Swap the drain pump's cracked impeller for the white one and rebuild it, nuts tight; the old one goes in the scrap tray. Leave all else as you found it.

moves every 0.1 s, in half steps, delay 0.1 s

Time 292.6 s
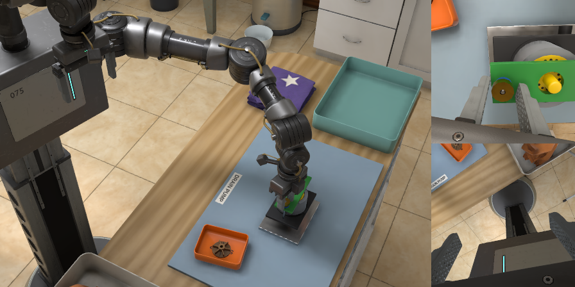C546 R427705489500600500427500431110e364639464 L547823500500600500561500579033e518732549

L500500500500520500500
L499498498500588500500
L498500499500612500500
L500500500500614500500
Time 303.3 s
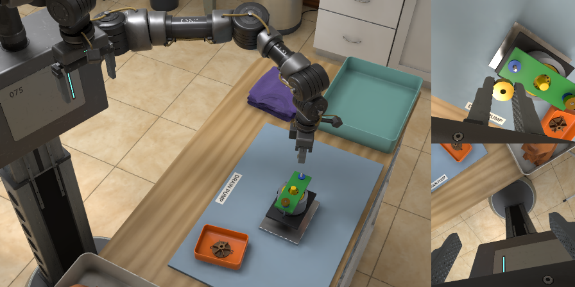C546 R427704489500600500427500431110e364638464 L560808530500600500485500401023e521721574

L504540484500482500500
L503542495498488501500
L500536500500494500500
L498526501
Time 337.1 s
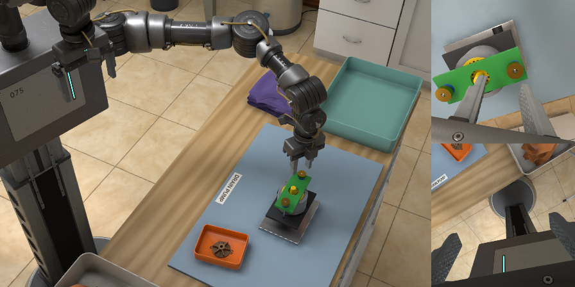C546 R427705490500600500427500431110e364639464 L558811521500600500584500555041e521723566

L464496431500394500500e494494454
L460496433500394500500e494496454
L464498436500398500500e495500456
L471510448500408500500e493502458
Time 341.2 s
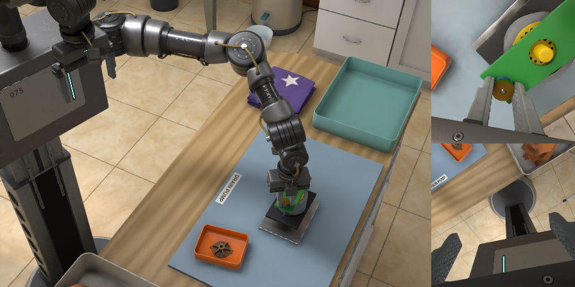C546 R427705489500600500427500431110e364639464 L547823500500600500599500510024e517724546

L500500500500512500500
L500500500500512500500
L500500500500512500500
L500500500500512500500
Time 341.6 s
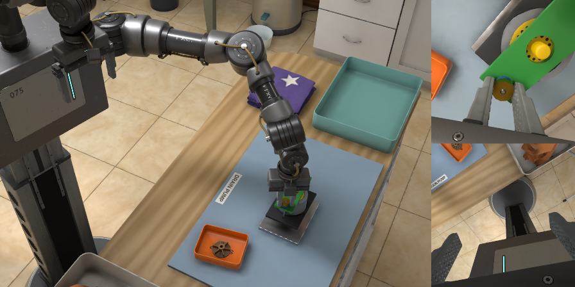C546 R427705489500600500427500431110e364639464 L547823500500600500600500503024e517724546

L500500500500512500500e503508503
L500500500500512500500
L500500500500512500500
L500500500500512500500
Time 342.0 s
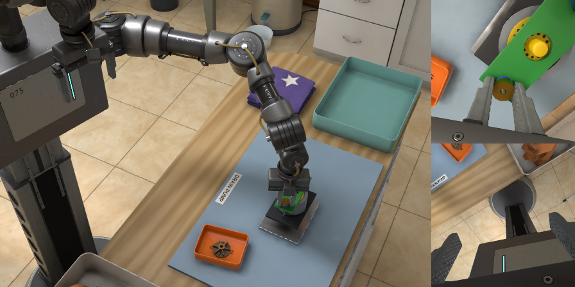C546 R427705489500600500427500431110e364639464 L547823500500600500600500496024e517725547

L500500500500512500500
L500500500500514500500
L500500500500514500500
L500500500500514500500
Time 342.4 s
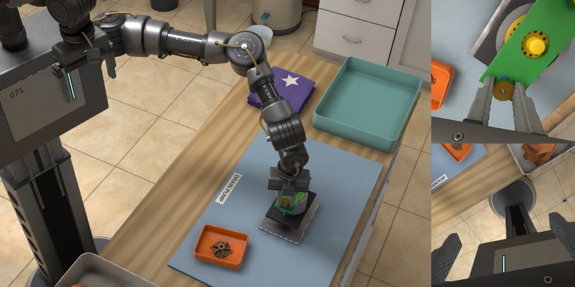C546 R427705489500600500427500431110e364639464 L547823500500600500599500489024e517725546

L500500500500512500500
L500500500500512500500
L500500500500500500500
L500500500500496500500
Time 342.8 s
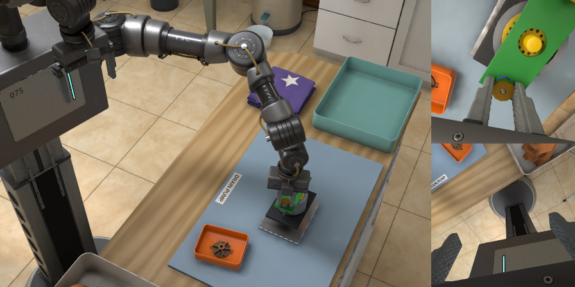C546 R427705489500600500427500431110e364639464 L547823500500600500599500483024e517724546

hold
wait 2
L500500500500500500520
hold
hold
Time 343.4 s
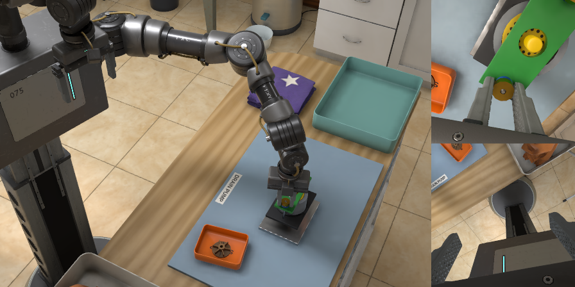C546 R427705489500600500427500431110e364639464 L547823500500600500599500485024e517724546

hold
hold
hold
L500498500
L500488500
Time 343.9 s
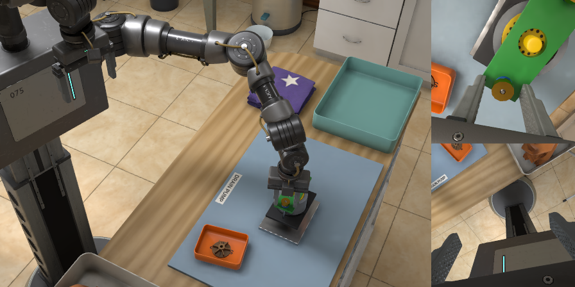C546 R427705489500600500427500431110e364639464 L547823500500600500599500484044e517724546

L500472500
L498446501
L496422501
L486408502
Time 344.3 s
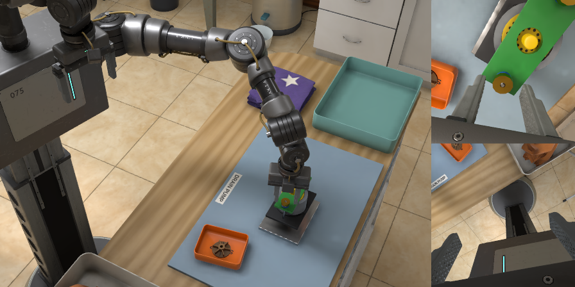C546 R428705489500600500427500431110e364639464 L547818500500600500599500484044e518721548

L470404505500500500540
L451412511500500500540
L436424516500500500540
L428436516501500502535
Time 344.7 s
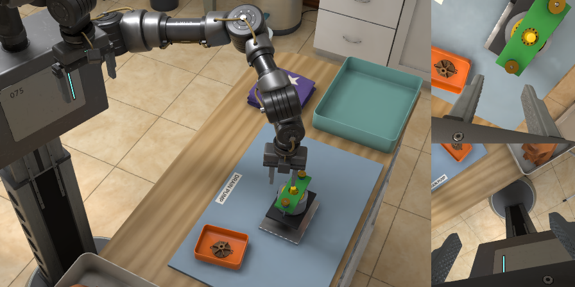C546 R427705489500600500427500431110e364639464 L539797502501600499599499484062e518706557

L426446517
L441462512
L461474508e493472511
L480488504e494478500
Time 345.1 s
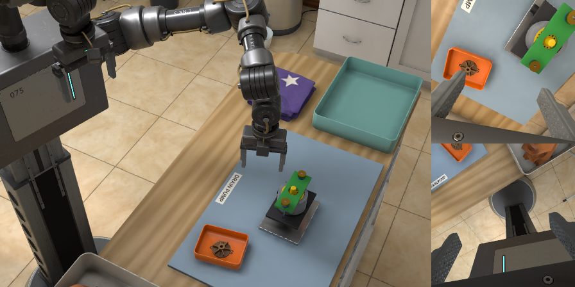C546 R427705490500600500427500431110e364639464 L526787505500600499599500484090e517700563

hold
L498502499500500500500
L500502500
L500500500
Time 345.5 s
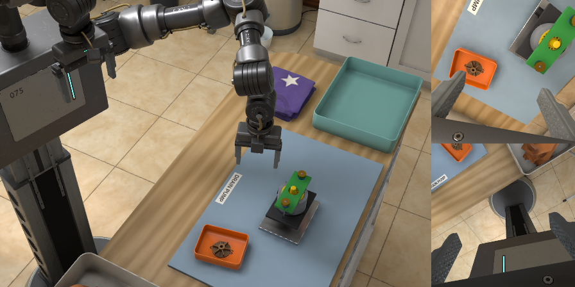C546 R427705489500600500427500431110e364639464 L525786505500600500599500484090e516699563

hold
hold
hold
hold
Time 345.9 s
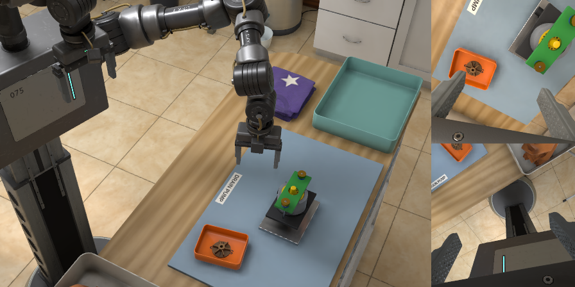C546 R427705489500600500427500431110e364639464 L525786505500600500599500484090e516699563

hold
hold
hold
hold
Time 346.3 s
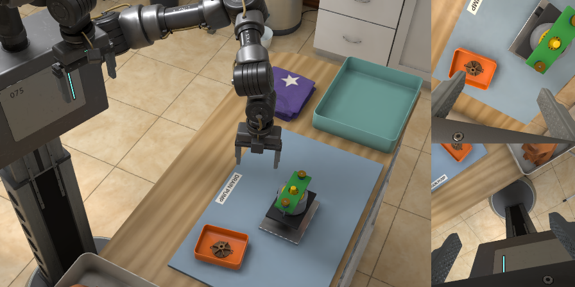C546 R427705489500600500427500431110e364639464 L525786505500600500599500484090e516699563

done
